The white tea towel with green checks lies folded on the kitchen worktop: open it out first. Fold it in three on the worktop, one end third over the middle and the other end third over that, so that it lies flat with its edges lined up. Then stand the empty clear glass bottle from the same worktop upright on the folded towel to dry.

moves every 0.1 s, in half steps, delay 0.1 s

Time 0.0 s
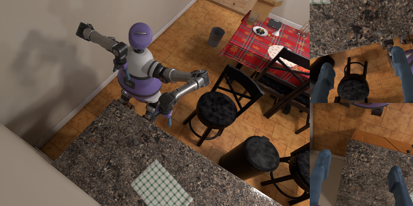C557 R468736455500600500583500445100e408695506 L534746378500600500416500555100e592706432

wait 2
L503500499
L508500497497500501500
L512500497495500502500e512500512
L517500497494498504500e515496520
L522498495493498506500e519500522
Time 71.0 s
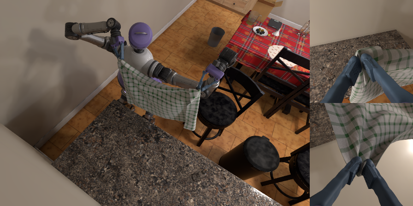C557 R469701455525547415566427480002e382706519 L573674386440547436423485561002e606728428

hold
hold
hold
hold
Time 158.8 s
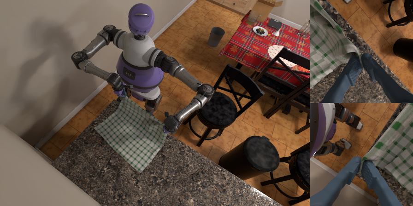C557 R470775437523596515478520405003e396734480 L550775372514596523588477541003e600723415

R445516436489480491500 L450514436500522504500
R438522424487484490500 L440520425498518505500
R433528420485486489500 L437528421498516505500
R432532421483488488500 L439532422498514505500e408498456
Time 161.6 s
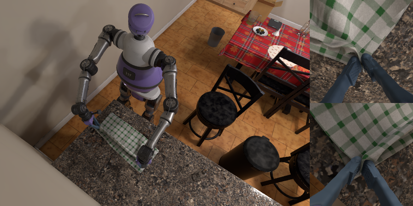C557 R430802387541590487504483401003e410744475 L509802322497599490600504507003e548734397

R481512485 L488510484e512496503
R489506495 L496502494495500502500
L501500498497500501500
hold
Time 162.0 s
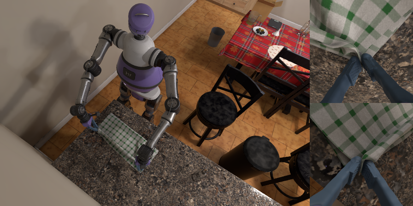C557 R427804385540590483503481402003e416743472 L506804319492598481599509506003e551734397

L504500500
R497498503 L507496503503498499500
R516480523509502500500 L520476524512496492500
R535460544519502497500 L535456549519492487500
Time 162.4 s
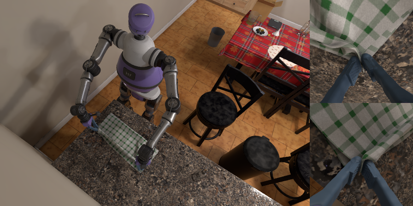C557 R428803385540590484503481402003e415743473 L507804320493598483599508506003e551734397

R545450555523502497500 L543446561523490482500
R550448555524502495500 L545446562526490481500
R548450554525502494500 L545448562528490482500
R549450557527502494500 L546448564528490482500
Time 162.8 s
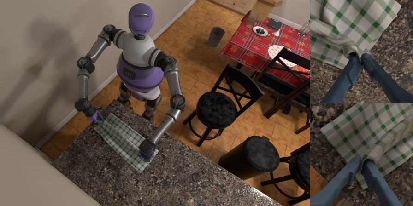C557 R440790398543590500501500400003e404741477 L517791334508600503599492514003e559726397

R553450563527502494500 L550448569529488480500e523470504
R556450565527502494500 L554448570530488478500
R556454567527502494500 L557450574531488479500
R557458569527502494500 L559456575531488479500
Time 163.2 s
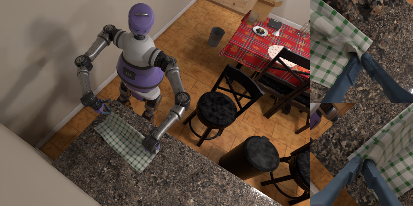C557 R450781410546588515500517401003e401740478 L527781347520596521595476518003e563722398

R559464573527502494500 L560462575531490479500e534480511
R561470574527502493500 L562468576531490479500e534470513
R560474575527502493500 L563472579530488478500e533460515
R557478569525502494500 L560476575529488480500e526450516
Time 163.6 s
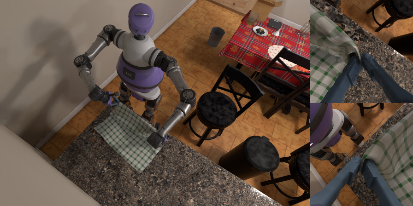C557 R464773427550581531499536407003e399741479 L540773363531584544589458518003e571717401

R535488544517500497500 L540486548519492487500e514462513
hold
hold
hold
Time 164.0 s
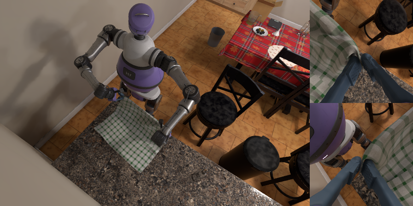C557 R470771434552577538500545410003e399743480 L547771371535577553585450517003e575710403

R502500501
L501498503
hold
L500500500
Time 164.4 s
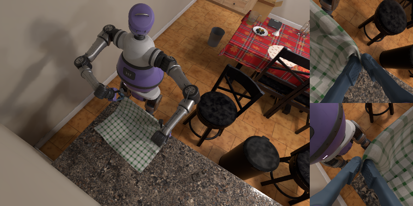C557 R470771434552577538500545411003e399743480 L547771371535577554585449517003e575710403

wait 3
R477502472497496503500 L477504472497504503500
R455506445495492506500 L455506445492510503500
R444512433494490508500 L444510433491510505500
R446516434491490509500 L445514436488510508500
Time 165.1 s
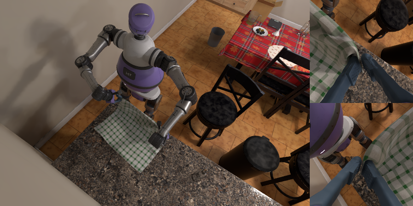C557 R465771428549578538502543410003e402741478 L542771365536579550586451515003e568711401

R449518438487494510500 L449520438483508514500e439510490
R450522440481498509500 L449524438481506518500e443510494
R448530440479498508500 L449528438480504520500
R451536439479498508500 L450534440480504520500
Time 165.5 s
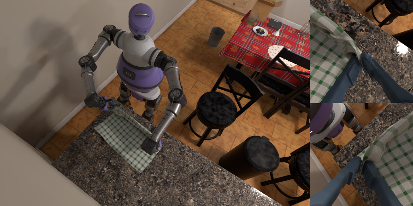C557 R453775414542584533504535406003e410735474 L530776351531587540591461515003e552714398

R457540444481500507500 L457542444480504520500
R460544452481500507500 L463546451481502518500
R468542459484500506500 L468542459483502514500
R474540466487500505500 L473538468485502513500
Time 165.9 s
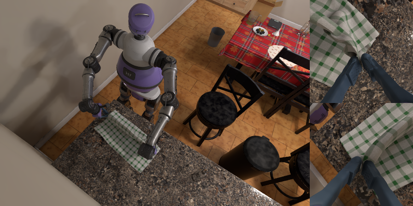C557 R443784402538590521503521402003e418734471 L521784339519595526596476517003e543722397

R479534473487498505500e564498489 L479534473488502512500
R488520484e545496492 L490520483492502507500
hold
L498498499
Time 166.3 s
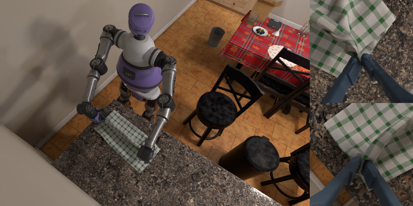C557 R439791397535592514504513401003e430734469 L516791333512598518597485517003e540726397

hold
hold
hold
hold
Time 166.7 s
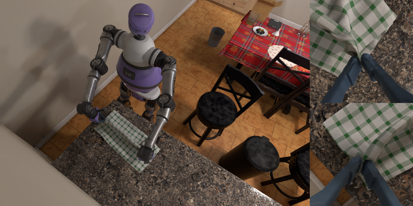C557 R439791397535593513504513401003e430734469 L516791333512598518597485517003e540726397

hold
R489510486494512499500e451514507 L489510484494490504500
R478520477488522497500e416526515 L479520469489480506500
R472528479489524495500 L475526469487478505500
R479526479489524495500 L479526473487480505500e443542514
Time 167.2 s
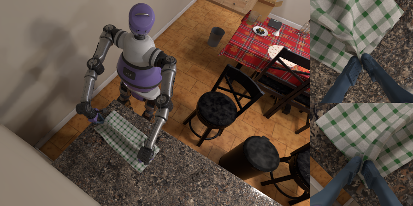C557 R436794394537593505493508401003e418738471 L513794329507599513596489527003e532732398

R486524483486522496500 L488526477487480505500e465532510
R488530488488520497500 L489532484488482503500e518508495
R488532488488520497500 L489532486489482506500e550488487
R494532489488520497500 L490530487489482506500
